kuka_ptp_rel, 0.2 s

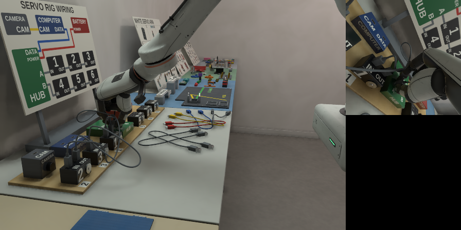R joints -5 39 101 -112 31 83, 764 -60 59, 11 -48 -87, 99 0 12, 0, tips 29 63 175, 33 90 179, 8 53 98, -14 52 85, -30 52 79. Torso joints 584. Base. Camera 396 795 344, 21 -94 -28, -98 -22 1

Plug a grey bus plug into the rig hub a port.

PTP_REL {A1 0.03, A2 0.33, A3 -0.17, A4 0.36, A5 -0.17, A6 -0.53}
SET_thumb({thumb_x -1.3, thumb_y -0.1, thumb_z 0.0})
